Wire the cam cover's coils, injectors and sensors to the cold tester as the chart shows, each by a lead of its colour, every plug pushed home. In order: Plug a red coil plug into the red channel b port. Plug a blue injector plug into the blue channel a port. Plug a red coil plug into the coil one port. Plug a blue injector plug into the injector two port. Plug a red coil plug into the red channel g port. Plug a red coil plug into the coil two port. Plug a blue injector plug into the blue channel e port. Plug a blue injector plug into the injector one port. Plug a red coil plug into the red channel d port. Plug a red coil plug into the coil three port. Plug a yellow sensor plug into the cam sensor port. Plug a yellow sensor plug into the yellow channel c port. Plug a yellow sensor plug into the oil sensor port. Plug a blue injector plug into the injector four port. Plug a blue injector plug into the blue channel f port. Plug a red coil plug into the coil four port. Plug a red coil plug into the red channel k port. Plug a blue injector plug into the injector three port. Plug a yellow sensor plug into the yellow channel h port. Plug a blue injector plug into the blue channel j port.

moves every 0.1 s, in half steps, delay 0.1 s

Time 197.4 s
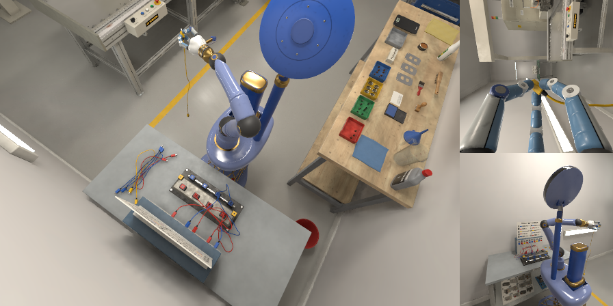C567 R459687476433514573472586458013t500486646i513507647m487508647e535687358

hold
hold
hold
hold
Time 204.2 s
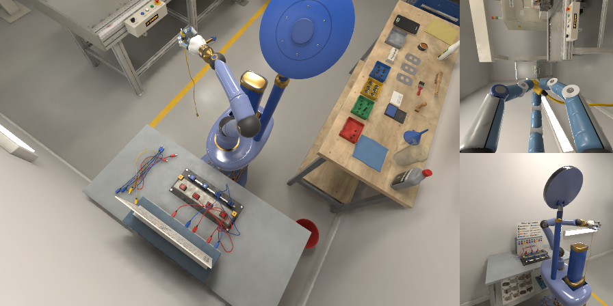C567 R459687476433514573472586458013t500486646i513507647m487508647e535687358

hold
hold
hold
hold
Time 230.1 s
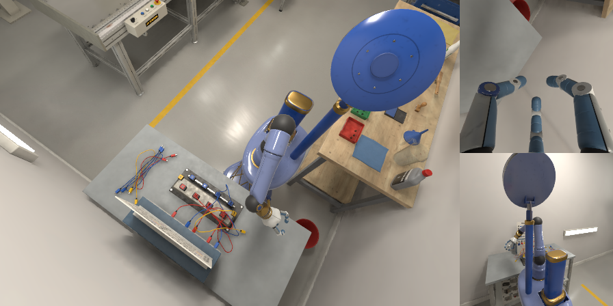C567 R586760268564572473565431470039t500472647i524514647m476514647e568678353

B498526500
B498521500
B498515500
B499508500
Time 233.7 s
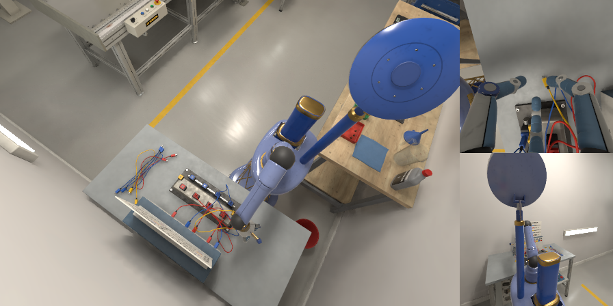C567 R551795263532594490407529477039t500472647i524514647m476514647e567689323

R480534502518550504500
R484532502514542504500
R488530500510532504500
R494536500508520502500
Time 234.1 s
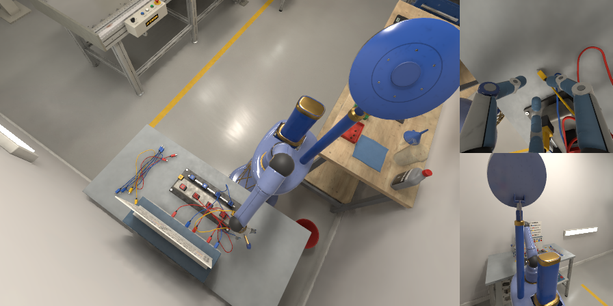C567 R546803263526596492405527516039t500472647i524514647m476514647e567692318

R496538500504510502500
R498524500502504502500
hold
hold
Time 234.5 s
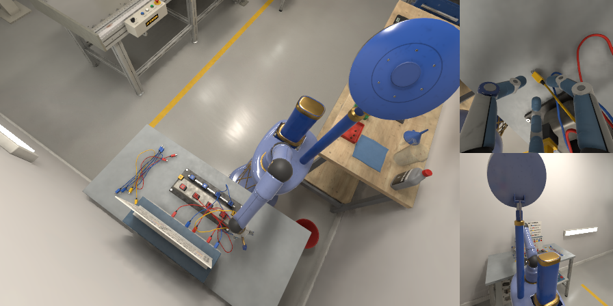C567 R545810263524597494407525527039t500472647i524514647m476514647e566695314

R500500500
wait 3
R502498500
hold
hold
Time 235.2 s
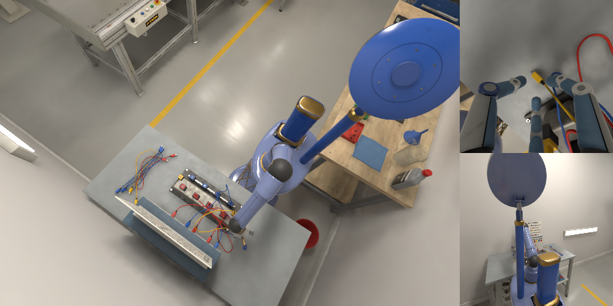C567 R545810262524597494407525527039t500472647i524514647m476514647e566695314

R500500500
hold
R504508500t500506500i496498500m504497500
R510520500498496500500
R510532502498494500500t500506500i496498500m504497500
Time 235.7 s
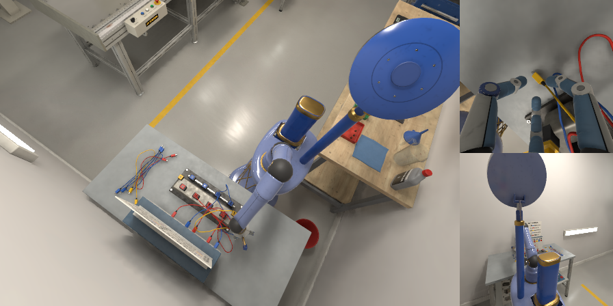C567 R546811262524597494407525526035t500475647i523513647m477513647e566695314

R506542502500494500500t500506500i496497500m505498500
R502542500500496500500t500506500i496497500m505498500
R502536500t500506500i496497500m505498500
R502524500t500506500i496498500m505497500
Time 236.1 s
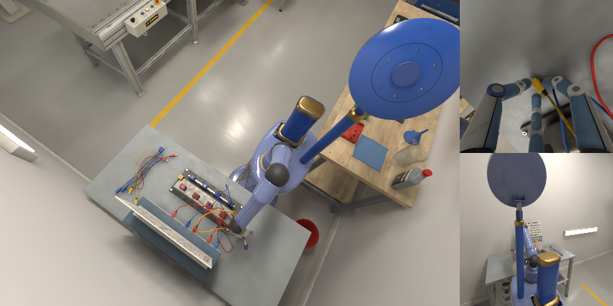C567 R547820263524597494406525523022t500483647i518510646m483510647e564699310

R500510500t500506500i496498500m505497500
Rt500499500i496498500m505497500
Rt500498500i496498500m501500500
Rt500502499i498499499m502499499
R500502500t500509497i493496496m509495495
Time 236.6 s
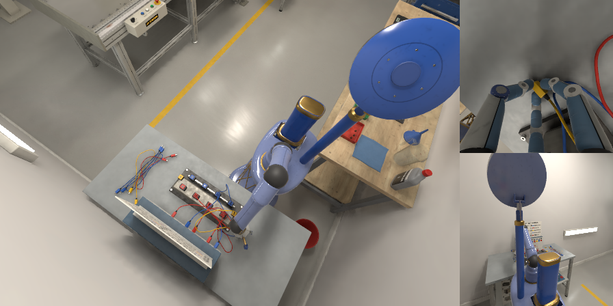C567 R547822263525597494406525523014t500486647i514507647m486508647e563700309

Ri492496496m510495495
Rt500507498i493497497m508496496
hold
Ri493497496
hold
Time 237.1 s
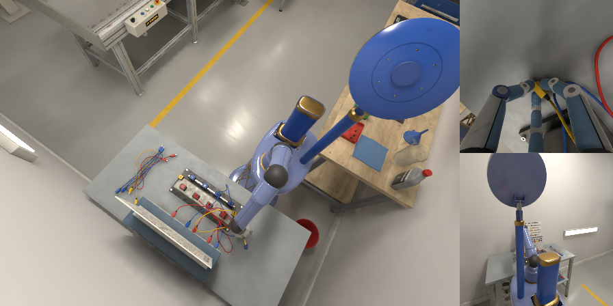C567 R547821263525597494406525523012t500488647i513507647m487507647e563700309

R500498500
R502490498
R508480494t500505497i492496496m508497496
R514472492t500505497i492495496m509495495
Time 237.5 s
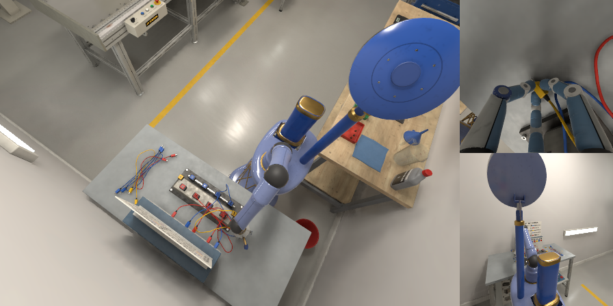C567 R547821262525597494406525523010t500490646i513507646m487506646e563700310

R512474494t500504498i491496496m510496495
Rt500504498i490496495m511496494
R502496498t500504498i489496495m512496494
Rt500504498i488495494m513495494
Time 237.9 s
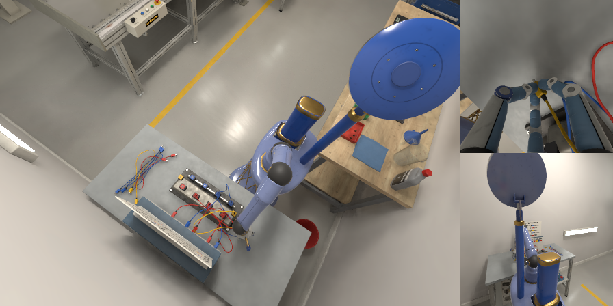C567 R550816261524597494406525523005t500495644i513505645m488504645e566697311

R500500500t500504498i487495493m513495493
Rt500505498i486495493m514495493
Rt500505497i485495492m515495492
Rt500506497i484494491m516495491
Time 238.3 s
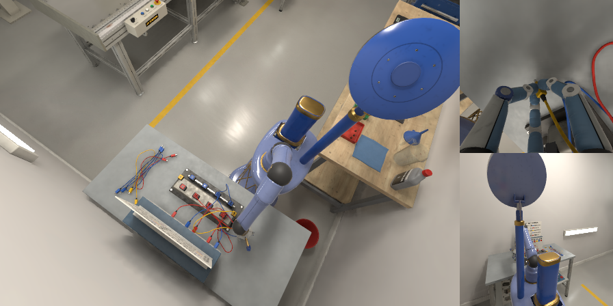C567 R550816261524597494406525523003t500496643i512504645m489503645e566697311

Rt500506496i482493490m518494490
Rt500507496i481493489m519493489
Rt500508495i480492487m520493487
Ri479492487m521492487
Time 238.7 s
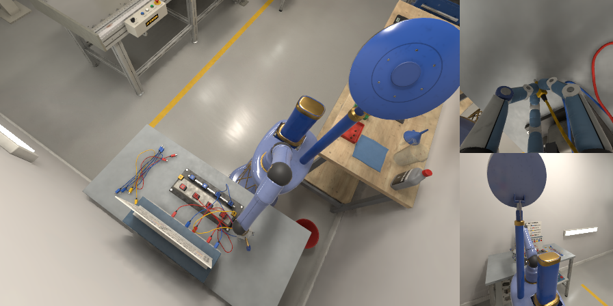C567 R550816261524597494406525523003t500496643i513504646m488503646e566697311

R500492500t500509495i478491486m522492486
R502470498500500498500m523491485
R506450492498506496500
R510438484498516492500
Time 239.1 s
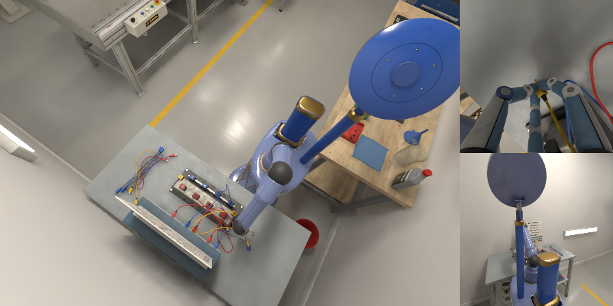C567 R550813261525597494406526523003t500496643i513505646m489504646e566696312

R516434474498524486500
R527430456496532480500
R539428442494538478500
R547426443494540476500t500508495m522492486
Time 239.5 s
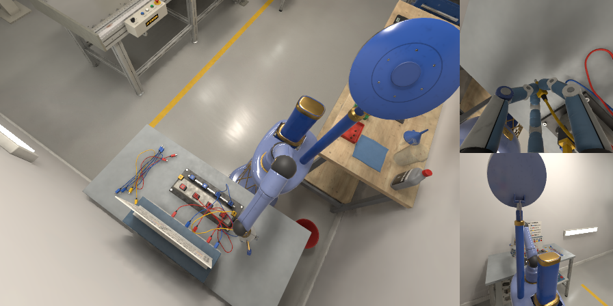C567 R554799255532594487414535538003t500496643i513505646m489504646e569692317

R547422453494540476500
R544412469492538476500
R542404487492538478500m523492485
R538398504492540478500t500509495i477490485m523491485
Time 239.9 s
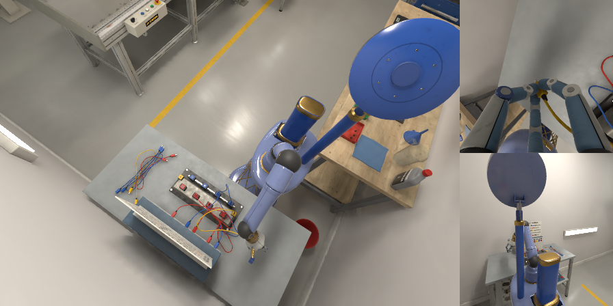C567 R564781244542586472436550559003t500496643i513505646m489504646e573687323

R528398518492540476500
R510402532490538476500
R487410546490538478500
R463426560492538478500
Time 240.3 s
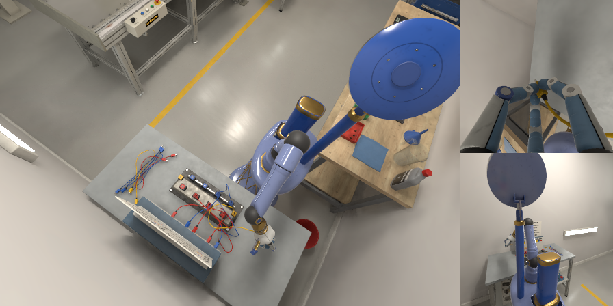C567 R570759247544577454465562570003t500496643i513505646m489504646e580679340

R441446567492538478500
R427466569490538478500
R419480569490538480500
R413492569490538480500
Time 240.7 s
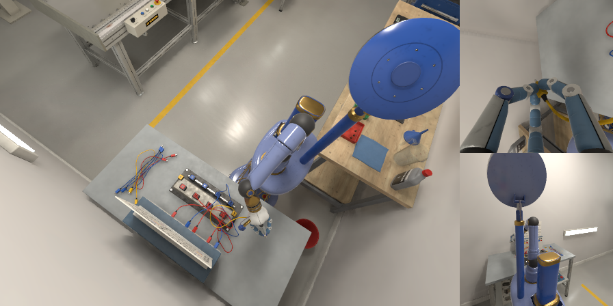C567 R559746261539566436498571571003t500496643i513505646m489504646e585676356

R411502565488538480500t500508496i477491485m524492485
R409512557488538480500
R407524547488538482500
R408538535488538482500
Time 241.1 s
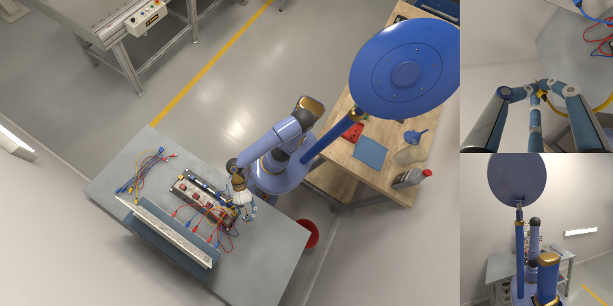C567 R539745274528554420529575560003t500496643i513505646m489504646e585676360

R410552523488538482500t500507496i478492486m523492485
R416564509488540484500
R422572495486540484500t500506496i478492487m522493486
R428576483484540484500i478492486
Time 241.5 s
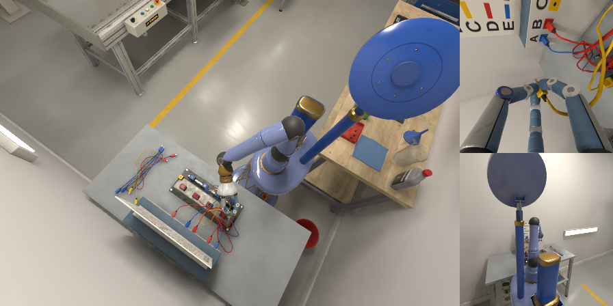C567 R519755279510542410554574541003t500496643i513505646m489504646e574678351

R430576473486540486500
R436570465486540486500t500507496i477491485m524492484
R444560461486536488500t500508496i476491484
R454544459490526492500t500511493i478489485m523489484
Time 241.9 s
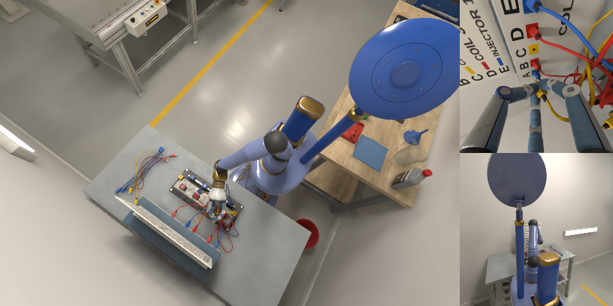C567 R503771273487532406571569514004t500496643i513505646m489504646e559686338

R467528458494518496500
R474516460496510498500i478489486m522489485
R484510468
R492504480
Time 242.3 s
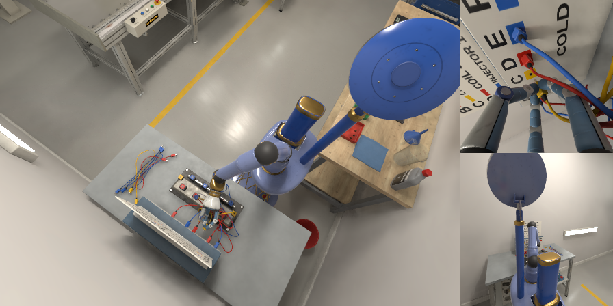C567 R494778265476528407575566500003t500497643i513505646m489504646e552692330

hold
hold
hold
hold
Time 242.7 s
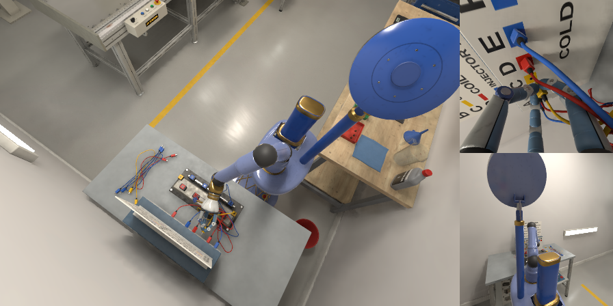C567 R493778263475528407575566500003t500497643i513505646m489504646e551693328

hold
R500492494502498500500
R498488488
R498492488502498498500
R496496492
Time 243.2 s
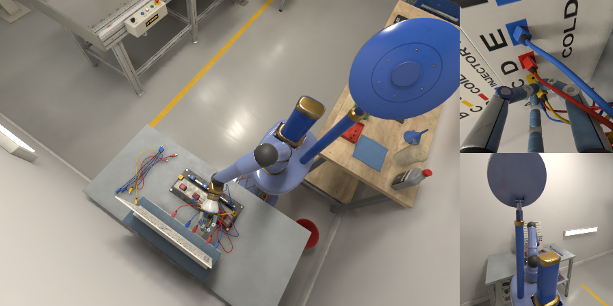C567 R492777262476529407575566501003t500497643i513505646m489504646e552693329

R496498496
hold
hold
R498500498
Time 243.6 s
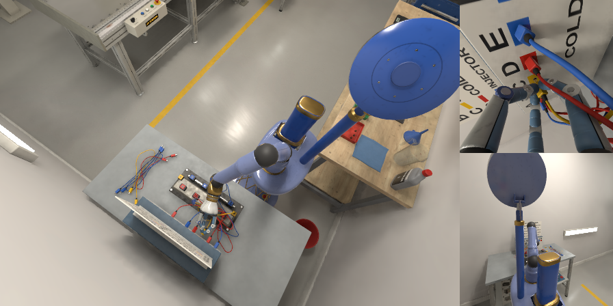C567 R492777260477529407576565502003t500497643i513505646m489504646e552693328

R496502496
R494502494
R494500492
hold
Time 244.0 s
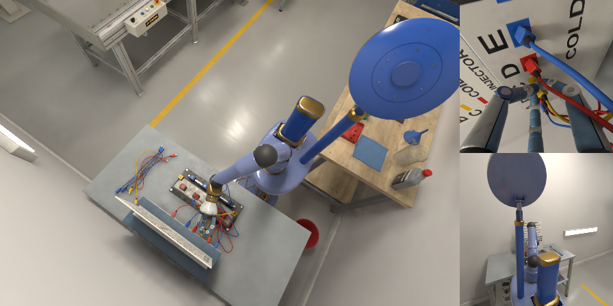C567 R491777259477529407576565502003t500497643i513505646m488504646e552693328

hold
hold
R496500494
R492500490
R490500486
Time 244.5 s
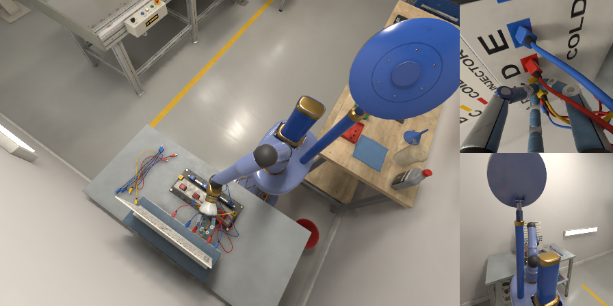C567 R491777259477529407576565502003t500497642i513505646m488504646e552693328

R490500486
R490500482i477488485m523489485
R490500482
R492500486t500511494i476488484m524489484
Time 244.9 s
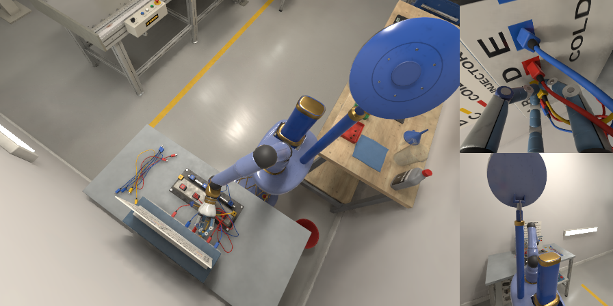C567 R490777257477529407576565502003t500497642i512506646m489504646e551694327

hold
hold
R496502492t500507495i479489486m521490486
R498502496t500494500i492496494m508497494e504502492
R500500498t500479504i507504500m493506500
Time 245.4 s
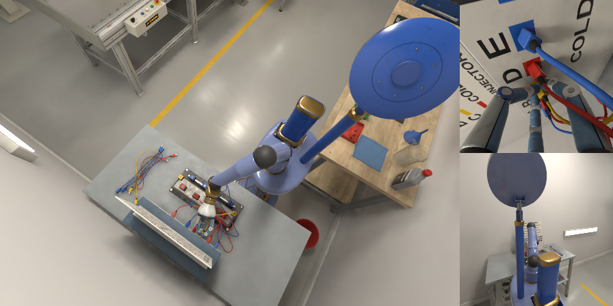C567 R489777257477529407576565502003t500498642i512506646m488504646e551694327

R502500500i512508501m488510501
Rt500479504i513509502m486512502
R502498504t500483503i509506501m490508501
R502494510t500483503i503502500m496502500
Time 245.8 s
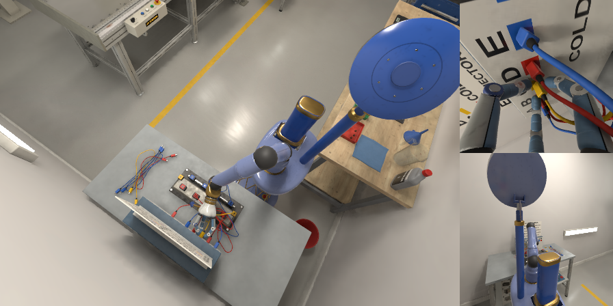C567 R490777258477529407576565502032t500481644i523513646m477513646e552694326

R504490520t500485503
R506488530t500488503m501499500
R510484538t500498501
R511476546t500505500
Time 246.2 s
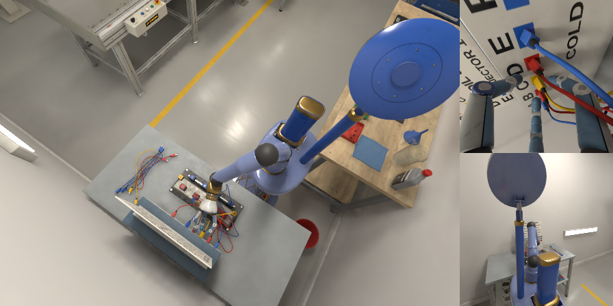C567 R491775263477529407576565501046t500465647i525514646m475514646e553692329

R511470546t500507499
R506480528
hold
R500500500t500501500i499499501
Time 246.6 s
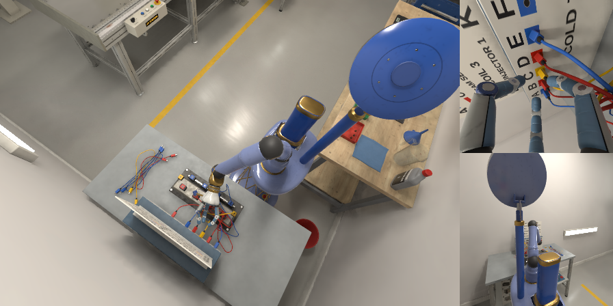C567 R493770270477529407576565501041t500471647i525514646m476514646e556688335

Rt500501500
R500498500
B500498500
Ri500500499 B500494500
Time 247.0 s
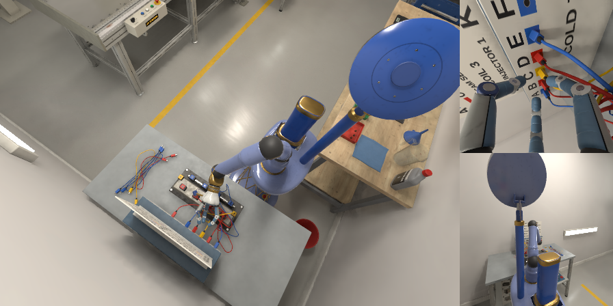C567 R493770270477529407576565502040t500472647i524514647m476514646e556688335

B499489500
B499484500
Ri501501500 B499479500
B498475500
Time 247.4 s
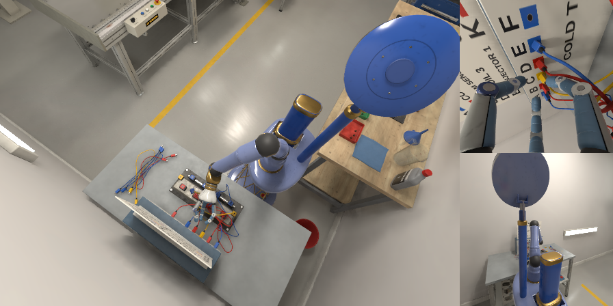C567 R489770273477529407576565502039t500472647i523514646m476514646e552688338

Ri502500500 B498470500
B498466500
B497463500
B497460500
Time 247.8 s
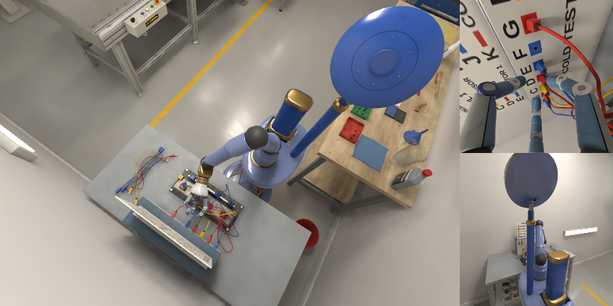C567 R477770282477529407576565502040t500472647i524514646m476514646e542688345

B497456500
B497453500
B497450500
B496448500
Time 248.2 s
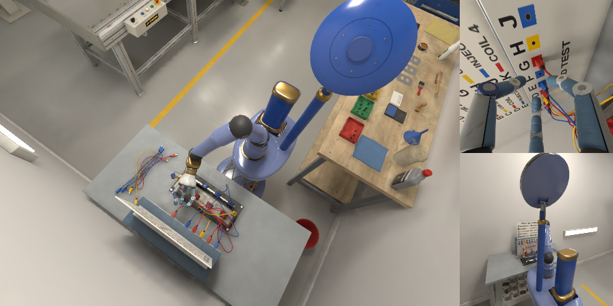C567 R461770293477529407576565502040t500472647i525514646m476514646e527688356

B496447500
B497445500
B497443500
B496443500
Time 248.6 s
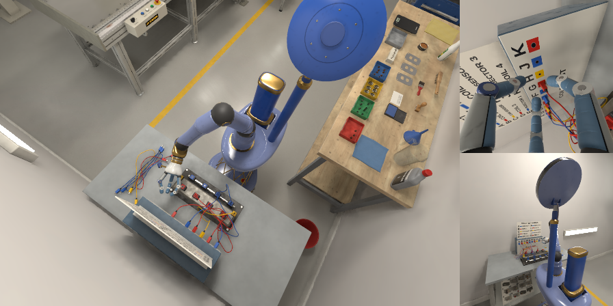C567 R442770307477529407576565502040t500472647i525514646m476514646e508688370

B496443500
B496443500
B496443500
B496445500
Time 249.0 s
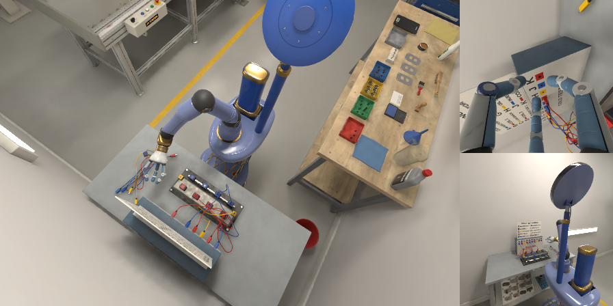C567 R422770322477529407576565502040t500472647i525514646m476514646e488688385

B496446501
B497448500
B497450500
B497452500
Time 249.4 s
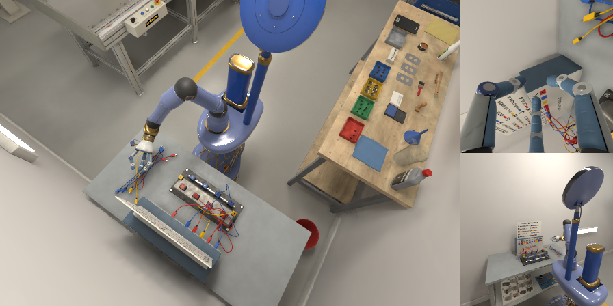C567 R403770336477529407576565502040t500472647i525514646m476514646e468688399

B497455500
B497459500
B497462500
B498466500
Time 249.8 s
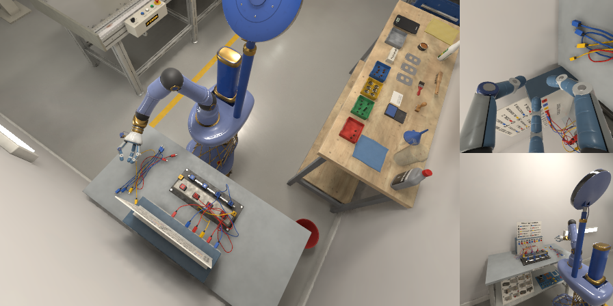C567 R388770347477529407576565502040t500472647i525514646m476514646e452688411

B498470500
B498474500
B498478500
B499482500
